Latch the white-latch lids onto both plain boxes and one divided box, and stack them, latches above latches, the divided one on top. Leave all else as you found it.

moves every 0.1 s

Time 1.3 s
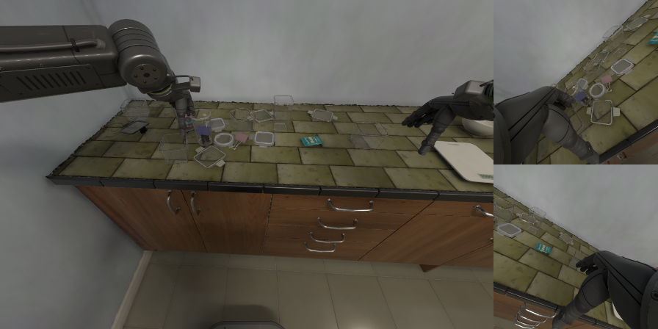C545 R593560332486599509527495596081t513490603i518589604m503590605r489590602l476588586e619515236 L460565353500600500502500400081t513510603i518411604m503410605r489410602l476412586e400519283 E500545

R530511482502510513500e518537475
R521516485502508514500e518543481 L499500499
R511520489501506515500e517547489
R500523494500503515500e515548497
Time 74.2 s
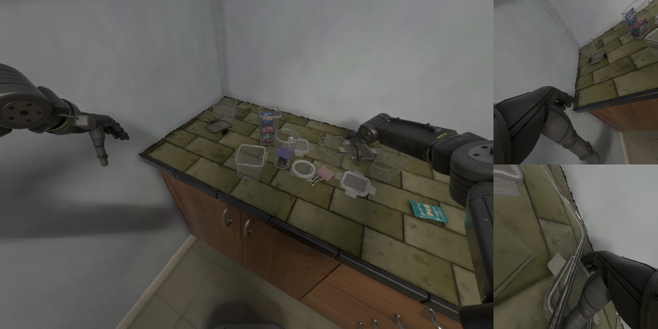C545 R607621392527596499506499600081t513480598i518599598m503599599r489597599l476592583e597555298 L417574336500600500502500400081t513510603i518411604m503410605r489410602l476412586e374541251 E500545

R500460499
R498446498r500501500e504472495
R494437497500499500500
R487436497500498500500
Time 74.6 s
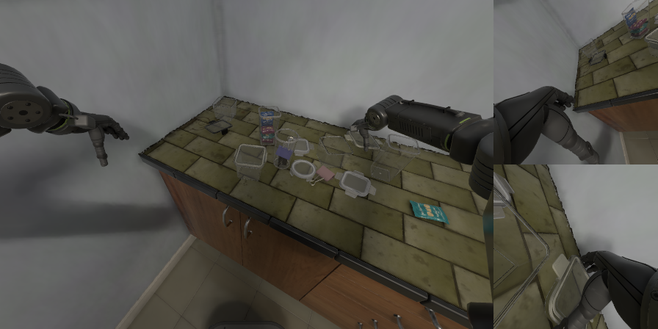C545 R606608392527596499506499600081t511480598i519599598m503599599r490594599l476592583e599546295 L417574336500600500502500400081t513510603i518411604m503410605r489410602l476412586e374541251 E500545

R473443497500496500500t500501500i499494503r500499500
R459453496499494500500
R447465495499492499500e492479500
R440475494500491500500e489481504
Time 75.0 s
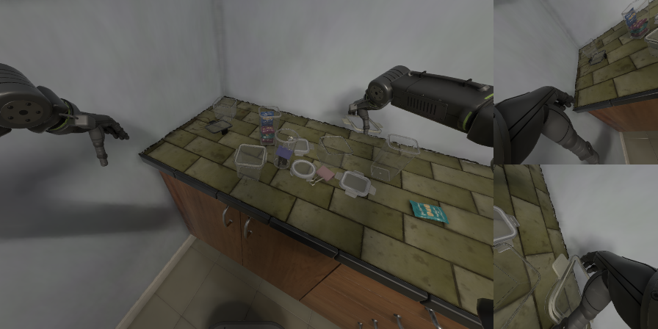C545 R594588391527596501499499600081t512480597i518600598m503599599r490594599l476592583e599537294 L417574336500600500502500400081t513510603i518411604m503410605r489410602l476412586e374541251 E500545

R437481494500491500500e486483505
R436484494500491500500t500500501i500493503m500497501r500501500e484487507
R436484494500490500500e481487509
R436484494500490501500e479488510
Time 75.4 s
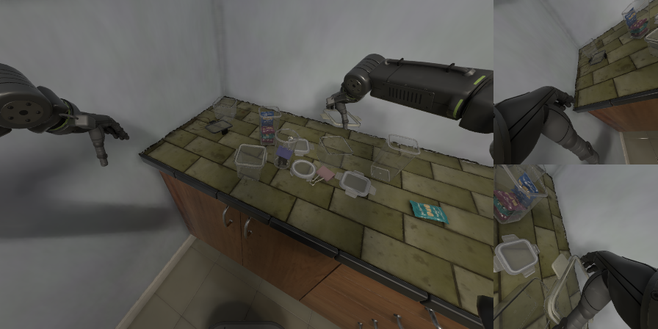C545 R575583389528596504490499599081t512480598i518599598m503599599r490594599l476592583e594532295 L417574336500600500502500400081t513510603i518411604m503410605r489410602l476412586e374541251 E500545

R436484493500490501500e477488510
R439485493500491501500
R448487494500492500500
R461491495499494500500
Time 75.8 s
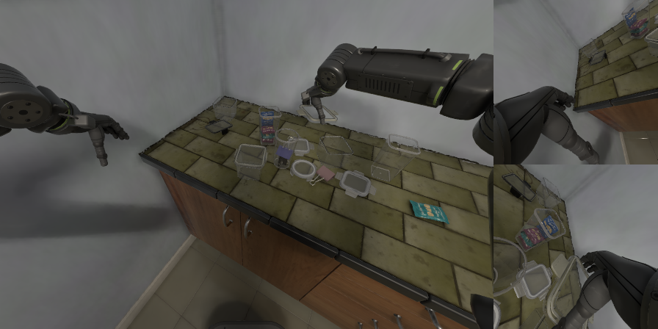C545 R554577387527596507478499598081t512479598i518599599m503598600r490595599l476592583e587528298 L417574336500600500502500400081t513510603i518411604m503410605r489410602l476412586e374541251 E500545

R477494497
R490497498
hold
hold
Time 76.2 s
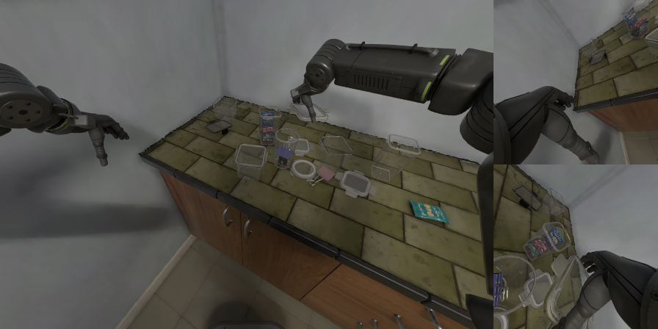C545 R545575387526596507474500597081t512479598i518599599m503598600r490595599l476592583e584527299 L417574336500600500502500400081t513510603i518411604m503410605r489410602l476412586e374541251 E500545

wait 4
R502500499
hold
hold
hold
B500500499
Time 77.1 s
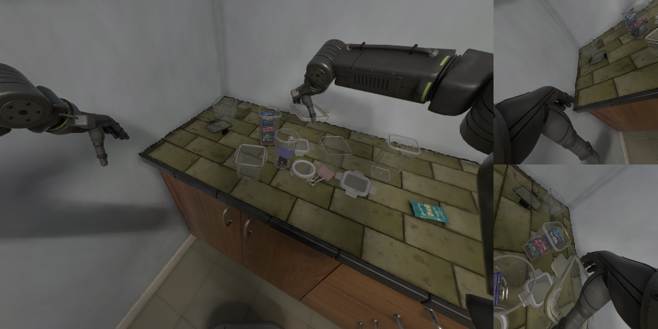C545 R546576387526596507474500597081t512479598i518599599m503598600r490595599l476592583e584527299 L417574336500600500502500400081t513510603i518411604m503410605r489410602l476412586e374541251 E500545

B501499492
B503499480
B506498465
B508497451
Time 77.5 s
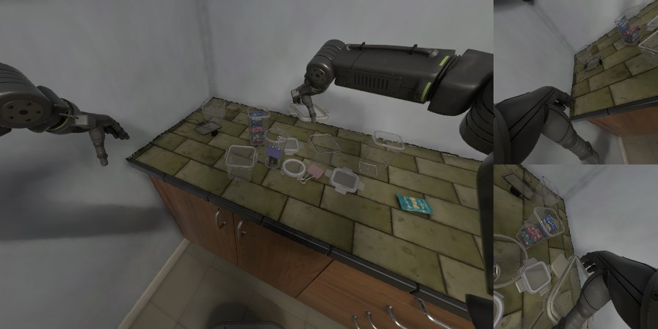C545 R546575387527596507474500597081t512479598i518599599m503598600r490595599l476592583e583527301 L417574336500600500502500400081t513510603i518411604m503410605r489410602l476412586e374541249 E500545

B510496441
B511495433
B512495428
B512495426
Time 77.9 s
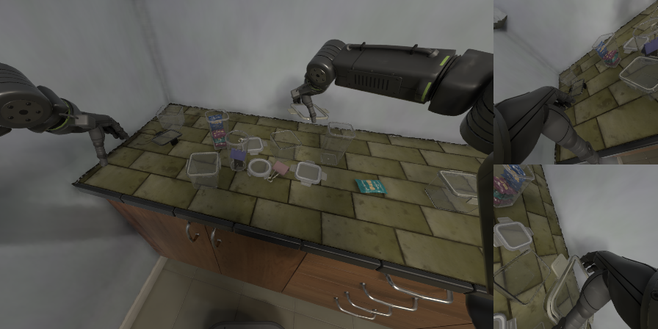C545 R546576387526596507474500597081t512479598i518599599m503598600r490595599l476592583e584527299 L417574336500600500502500400081t513510603i518411604m503410605r489410602l476412586e374541251 E500545

B512495429
B511495434
B510496442
B508497452
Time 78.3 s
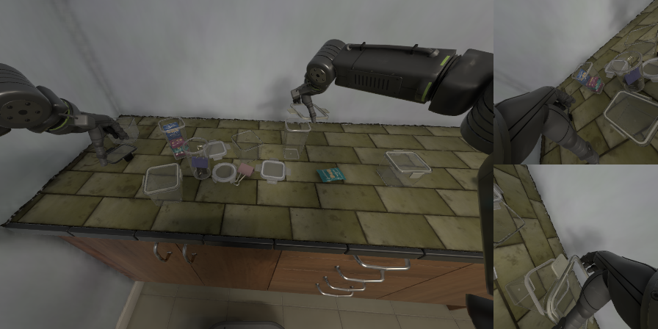C545 R546576387526596507474500597081t512479598i518599599m503598600r490595599l476592583e582527300 L417574336500600500502500400081t513510603i518411604m503410605r489410602l476412586e373541248 E500545

B506497465
B503498479
hold
hold
